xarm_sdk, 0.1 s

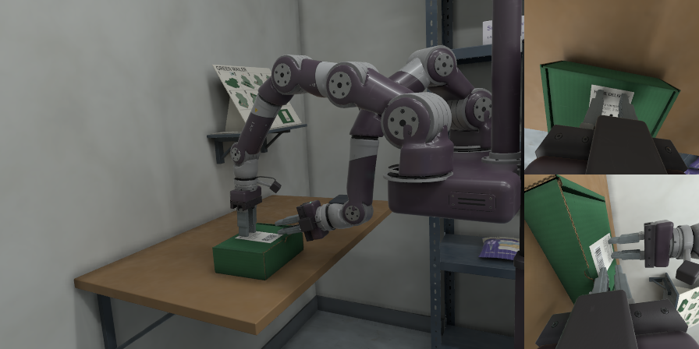R 461 118 102, 96 15 -25, 25 4 97, 14. L 563 149 88, 6 1 -100, 17 -98 0, 30. Base. Camera -233 1016 433, 63 -76 -16, -77 -63 -8
right.set_servo_cartesian([461.3, 118.1, 101.9, 104.6, 0.3, 98.9])
right.set_gripper_position(130)
left.set_servo_cartesian([563.5, 149.2, 87.8, 179.8, -3.7, 10.1])
left.set_gripper_position(269)
base.move(0.0, 0.0, 0.0)

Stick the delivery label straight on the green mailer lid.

right.set_servo_cartesian([470.6, 67.7, 107.8, 104.6, 0.3, 99.2])
right.set_gripper_position(306)
left.set_servo_cartesian([538.9, 145.4, 90.8, 179.5, -0.2, 10.1])
base.move(0.1, 0.0, 0.0)
